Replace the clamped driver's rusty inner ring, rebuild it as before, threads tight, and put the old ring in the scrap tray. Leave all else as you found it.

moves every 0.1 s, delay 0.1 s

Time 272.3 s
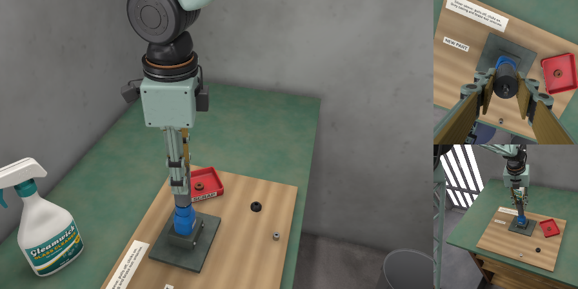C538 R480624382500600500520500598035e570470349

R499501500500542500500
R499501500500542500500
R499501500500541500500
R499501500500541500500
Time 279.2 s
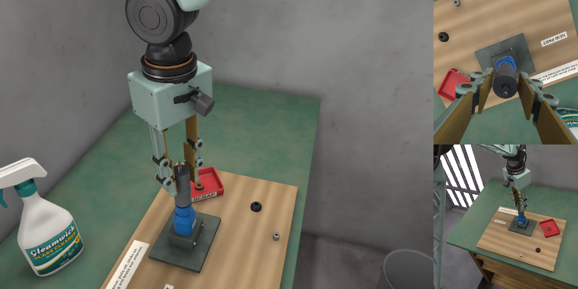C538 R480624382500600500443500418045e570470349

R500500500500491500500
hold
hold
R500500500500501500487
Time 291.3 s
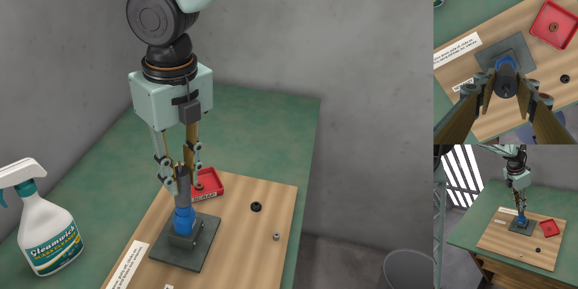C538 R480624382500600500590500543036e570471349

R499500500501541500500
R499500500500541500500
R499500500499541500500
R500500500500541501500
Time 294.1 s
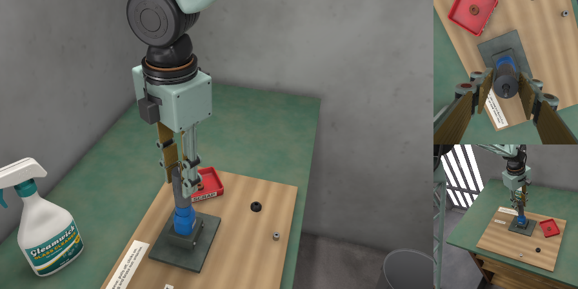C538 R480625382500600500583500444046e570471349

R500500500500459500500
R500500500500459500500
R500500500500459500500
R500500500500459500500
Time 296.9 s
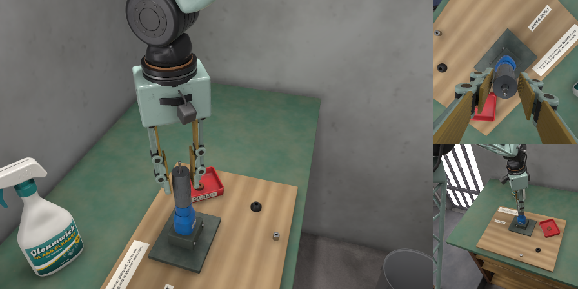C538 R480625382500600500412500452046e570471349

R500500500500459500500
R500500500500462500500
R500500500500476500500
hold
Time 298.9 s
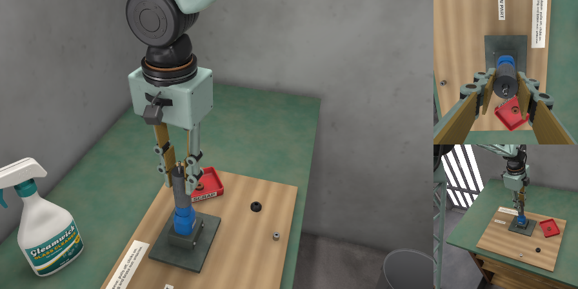C538 R480625382501600500418501557036e569471349

R499500500500541501500
R499500500500541501500
R499500500500541501500
R499500500500541501500
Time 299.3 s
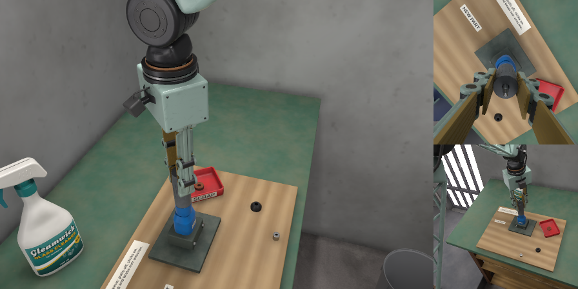C538 R480625382500600500465500594036e570471349

R499500500500541500500
R499500500500541500500
R499500500500539500500
R499500500500534501500
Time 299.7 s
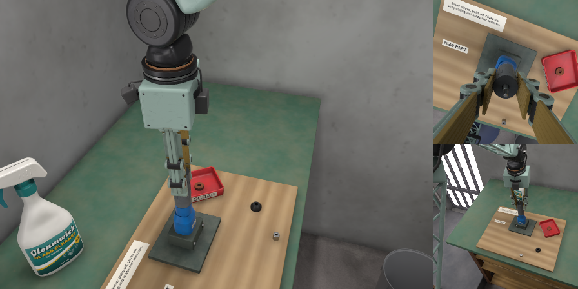C538 R480625382500600500524500597036e570471349

R499500500501529500500
R499500500501526500500
R499500500500525500500
R499500500500525501500
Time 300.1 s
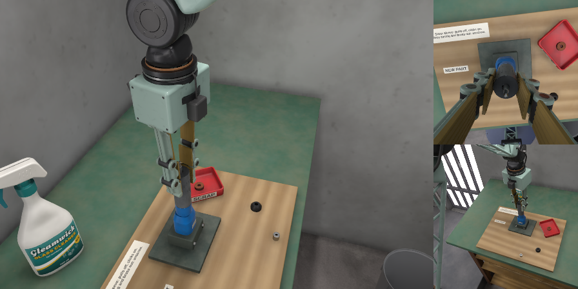C538 R480625382500600500560500580036e569471349

R499500500500525501500
R499500500500525500500
R499500500500526500500
R499500500500526500500
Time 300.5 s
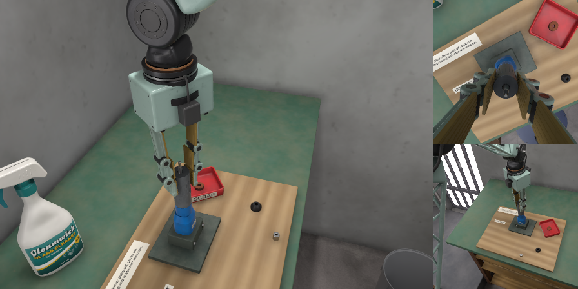C538 R480625382500600500585500552036e569471349

R499500500500525501500
R499500500500525501500
R499500500501525500500
R499499500500525500500
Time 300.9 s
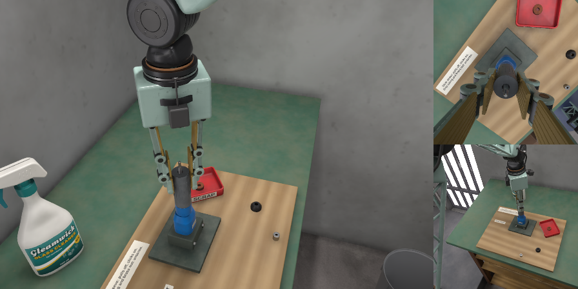C538 R480625382500600500599500517036e569471349

R499499500500525501500
R500499500500526500500
R499499500500525500500
R500499500500525501500
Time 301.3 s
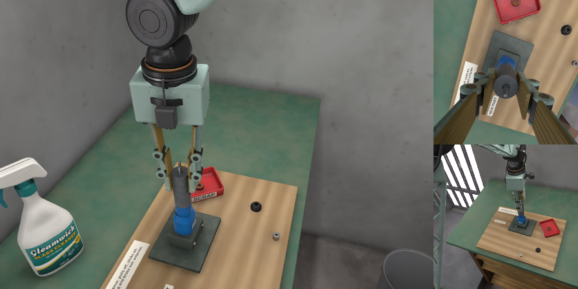C538 R480625382500600500597500476036e569471349

R500499500500525501500
R499499500500526500500
R499499500500526500500
R500499500500526501500
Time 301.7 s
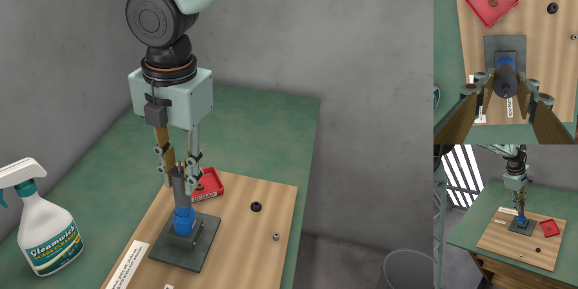C538 R480625382501600500584499446036e569471349

R500500500500525501500
R500500500500520500500
R500500500500492499500
hold
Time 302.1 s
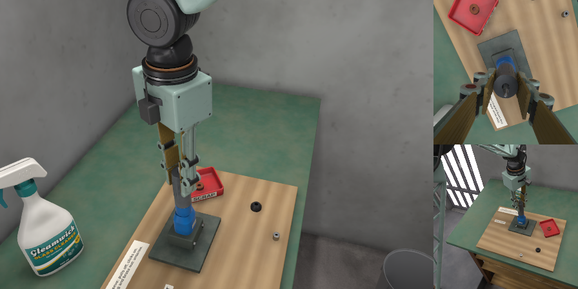C538 R480625382500600500577500436036e570471349

hold
hold
hold
R500500500500505500500
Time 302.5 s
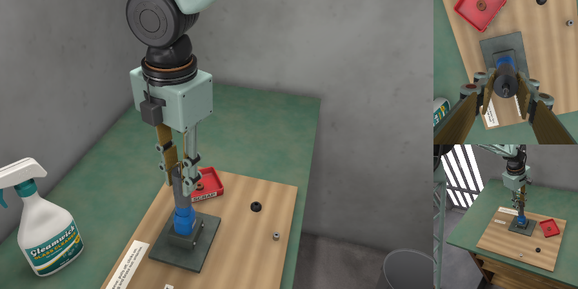C538 R480625382500600500578500437036e570471349

R500500500500511500500
R500500500500514500500
R500500500500513500500
R500500500500508500500
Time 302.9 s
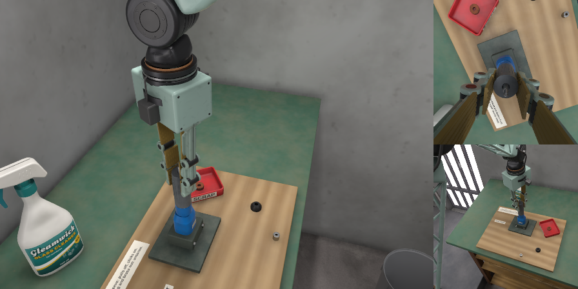C538 R480625382500600500566500425036e570471349

hold
hold
R500500500500501500507
hold
R500500500500501500504
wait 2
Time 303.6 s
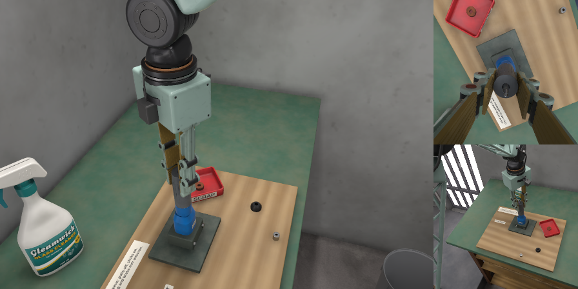C538 R480625382500600500564500423036e570471349

hold
hold
hold
R500500500500506500500
R500500500500512500500
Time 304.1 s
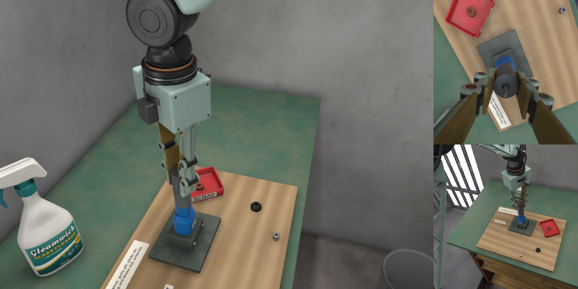C538 R480625382500600500562500422036e570471349

R500500500500514500500
R500500500500514500500
R500500500500515500500
R500500500500498500500
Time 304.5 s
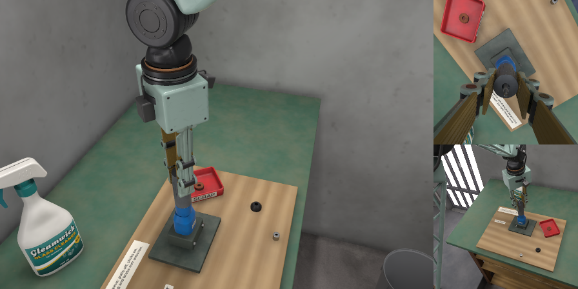C538 R480625382500600500547500412036e569471349

R500500500500493500500
hold
hold
hold
R500500500500505500500
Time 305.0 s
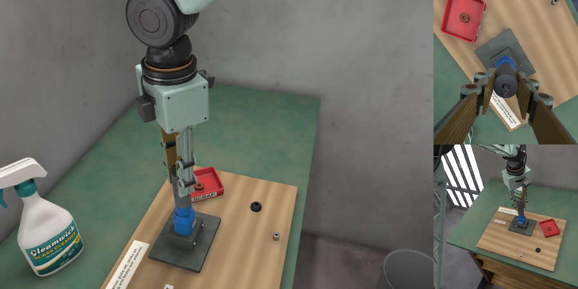C538 R480625382500600500552500415035e569471349

R500500500500510500500
R500500500500508500500
hold
R500500500500502500500
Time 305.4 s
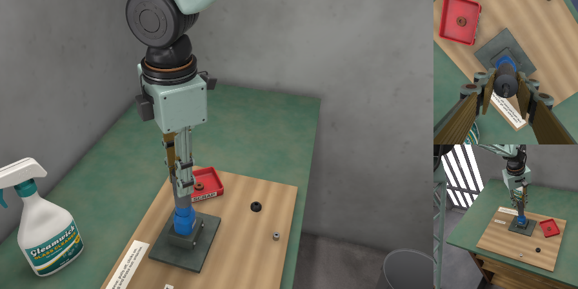C538 R480625382500600500545500411035e569471349

hold
hold
R500500500500502500519
hold
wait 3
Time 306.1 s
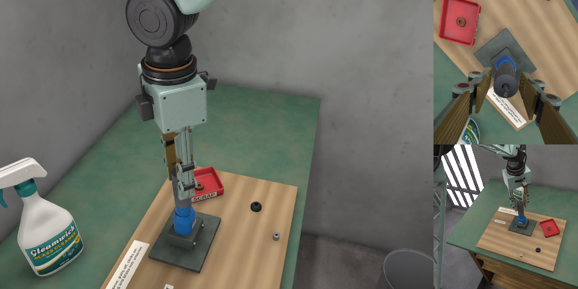C538 R480625382500600500544500410055e569471349

hold
R500498500500498500500
R500489500500486500500
R501477500500474500500
R503463502500468500500
